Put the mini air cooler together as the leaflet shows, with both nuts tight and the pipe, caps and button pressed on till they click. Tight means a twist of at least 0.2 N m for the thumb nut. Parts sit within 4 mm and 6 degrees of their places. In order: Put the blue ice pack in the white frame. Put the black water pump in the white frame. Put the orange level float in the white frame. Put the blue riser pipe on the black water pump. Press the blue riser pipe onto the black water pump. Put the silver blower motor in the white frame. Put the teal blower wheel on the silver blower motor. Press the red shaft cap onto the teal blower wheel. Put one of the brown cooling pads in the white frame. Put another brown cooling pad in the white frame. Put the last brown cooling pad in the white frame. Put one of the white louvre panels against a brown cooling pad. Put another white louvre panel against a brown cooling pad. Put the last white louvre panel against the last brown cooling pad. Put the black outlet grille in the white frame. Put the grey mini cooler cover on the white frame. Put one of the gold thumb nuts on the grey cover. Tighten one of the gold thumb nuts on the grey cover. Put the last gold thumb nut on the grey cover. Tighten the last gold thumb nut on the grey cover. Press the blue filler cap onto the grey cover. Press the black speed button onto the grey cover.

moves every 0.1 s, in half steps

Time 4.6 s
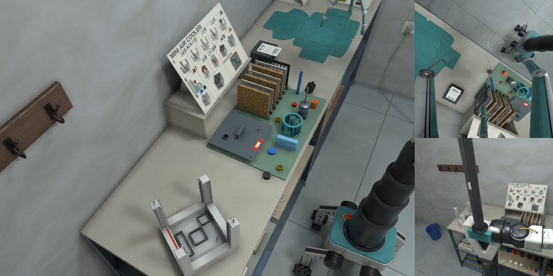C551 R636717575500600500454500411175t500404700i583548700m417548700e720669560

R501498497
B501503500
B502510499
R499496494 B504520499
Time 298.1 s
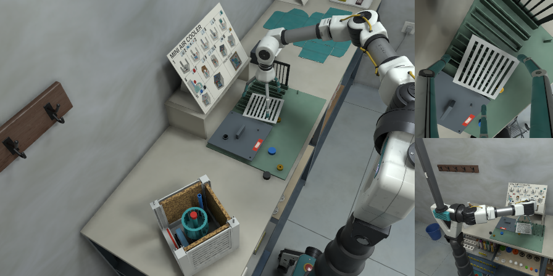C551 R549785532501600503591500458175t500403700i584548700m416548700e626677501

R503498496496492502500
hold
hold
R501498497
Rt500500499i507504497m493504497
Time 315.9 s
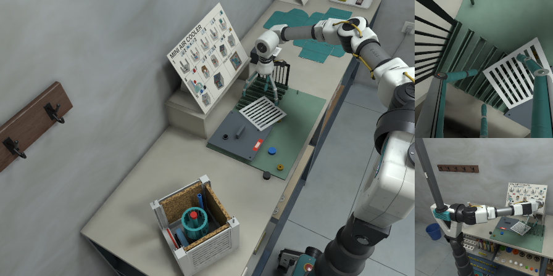C551 R551790550502600503454504411130t500475699i582547699m418547699e618682501

R480492463504450498500
R477492458503438496500
R474492453504432495500
R470494450504426495500
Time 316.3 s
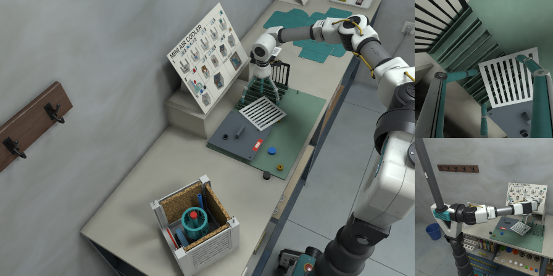C551 R547790545502600505481506402129t500475699i582547699m418547699e618680501

R469494448506426494500
R469494448503426494500
R470494450503428494500
R475494454503436494500
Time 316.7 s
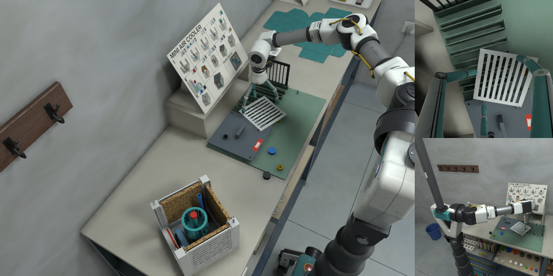C551 R541789536502600509530508405129t500475699i582547699m418547699e617679501

R480496463503446494500
R486504471503460496500
R490516478503472496500e485506497
R497524486501484497500e485510497
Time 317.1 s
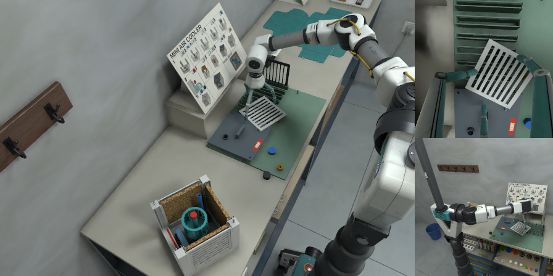C551 R538790531502599512555509417129t500475699i582547699m418547699e615679500

R499524494e486510496
R504516500500498500500
R508508502
R514500504
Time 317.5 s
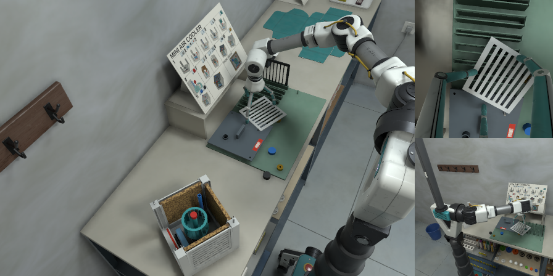C551 R538794531502599512558508419129t500475699i582547699m418547699e613680500

R519498510
R527496515m500499501
R531496519
R534496520m501499501
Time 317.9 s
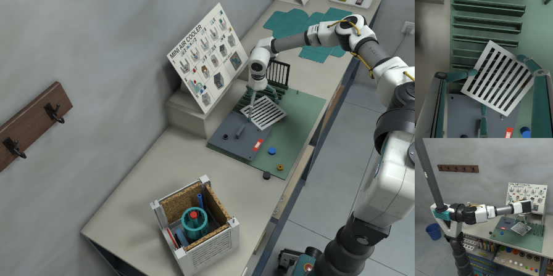C551 R542794533502599512558508419130t500475699i582547699m417547699e617680501

R534496520m503499501
R533498518m503500500
R530498518m504500500
R524498514m501501500
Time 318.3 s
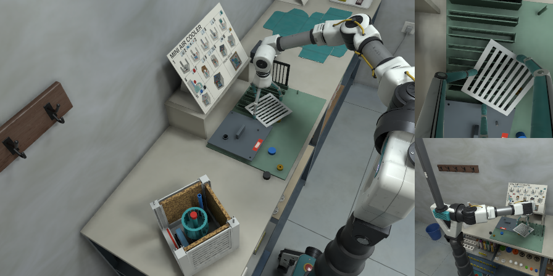C551 R548794537502599512558508419128t500475699i582547699m421547700e621680501

R516496509m499501500
R507492501m498500500
R503488496
R500480500506500506500
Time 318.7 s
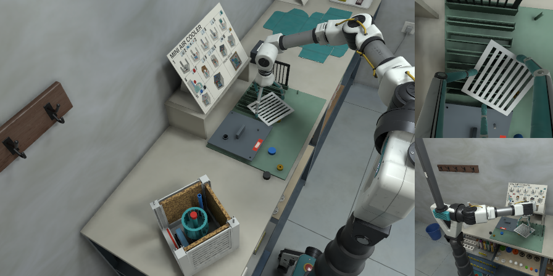C551 R550793539502599512558508419129t500475699i582547699m419547700e623679501

R500474504509500513500
R503472510514498522500
R503472510516498525500
R503478510515498524500
